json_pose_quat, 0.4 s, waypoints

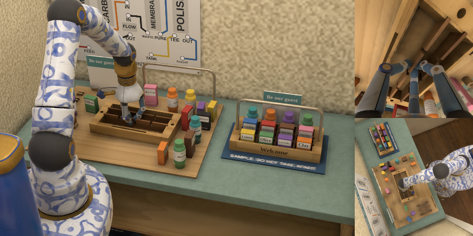R 519 -23 46, 1 0 -100, 100 -4 1, 4, tips 0 -14 147, 6 5 146, -7 5 145. Base. Camera -830 -599 1091, 78 24 -58, 27 -96 -3
{"arm": {"position": [0.519, -0.023, 0.046], "rotation": [0.003, 0.720, 0.694, 0.003], "gripper": 0.004, "thumb": [0.000, -0.014, 0.147], "index": [0.006, 0.005, 0.146], "middle": [-0.007, 0.005, 0.145]}, "base": [0.000, 0.000, 0.000]}

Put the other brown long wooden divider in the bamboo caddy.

{"arm": {"position": [0.519, -0.023, 0.045], "gripper": 0.019, "thumb": [0.000, -0.022, 0.146], "index": [0.016, 0.011, 0.146], "middle": [-0.014, 0.009, 0.146]}}
